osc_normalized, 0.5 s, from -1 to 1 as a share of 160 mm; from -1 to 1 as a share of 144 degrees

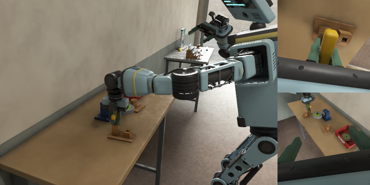R 384 -55 416, 37 83 -41, 92 -27 28, 110. L 484 582 78, 0 0 -100, -94 -34 0, 18. Base. Camera -107 1252 593, 53 -76 -38, -81 -58 3

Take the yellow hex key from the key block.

[0.000, 0.000, 0.000, 0.000, 0.000, 0.000, -1.00, 0.001, -0.001, 0.111, 0.000, 0.001, 0.101, 1.00, 0.000, 0.000, 0.000]
